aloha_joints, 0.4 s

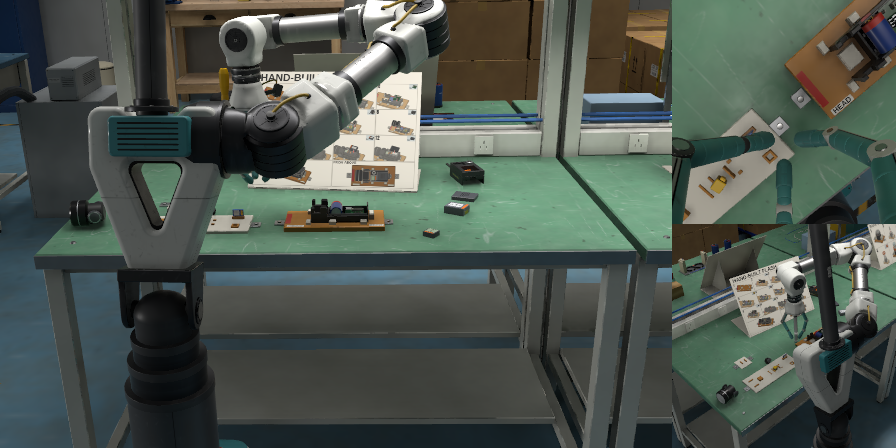R joints 139 46 -103 130 -64 87 59, 361 -118 911, 0 -4 -100, -93 -36 1, 22, tips 0 -17 199, 15 9 200, -15 9 199. Torso joints 178. Base. Camera -1201 -416 1398, 93 8 -35, 8 -100 -2
[2.421, 0.805, -1.804, 2.272, -1.123, 1.523, 1.028, 0.12, 0.000, -0.017, 0.199, 0.015, 0.009, 0.200, -0.015, 0.009, 0.199, 0.178, 0.000, 0.000, 0.000]

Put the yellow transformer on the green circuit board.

[2.292, 0.487, -1.659, 2.159, -1.133, 1.531, 0.339, 0.12, 0.000, -0.016, 0.199, 0.016, 0.009, 0.199, -0.015, 0.009, 0.200, 0.177, 0.000, 0.000, 0.000]
